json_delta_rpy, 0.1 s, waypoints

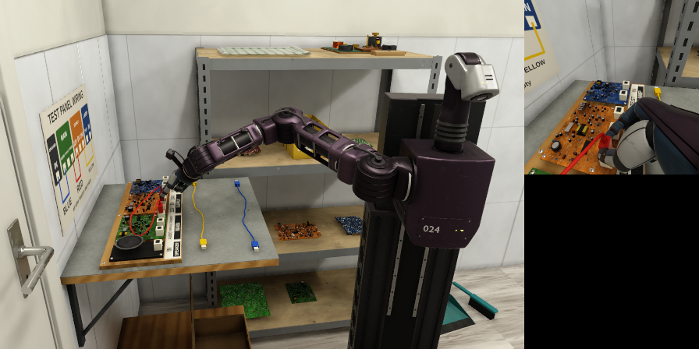R -100 -741 932, 20 -64 -74, -98 -18 -10, 5, tips 12 27 105, 13 52 106, 5 37 55, -8 35 49, -18 34 45. Base. Camera 964 -363 1434, -93 -7 -37, -8 100 2

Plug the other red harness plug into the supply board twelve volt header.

{"arm": {"position": {"x": -0.3, "y": -0.4, "z": -4.3}, "rotation": {"roll": -0.5, "pitch": 0.0, "yaw": 0.4}, "grip": 0.00, "thumb": {"thumb_x": 0.9, "thumb_y": 7.1, "thumb_z": -2.0}, "index": {"index_x": 0.9, "index_y": -7.5, "index_z": -2.4}, "middle": {"middle_x": 0.0, "middle_y": 0.1, "middle_z": -0.3}, "ring": {"ring_x": -0.1, "ring_y": 0.0, "ring_z": -0.1}, "little": {"little_x": 0.4, "little_y": 0.0, "little_z": 0.1}}, "base": {"forward": -0.1, "left": 0.0, "turn_left": 0.0}}
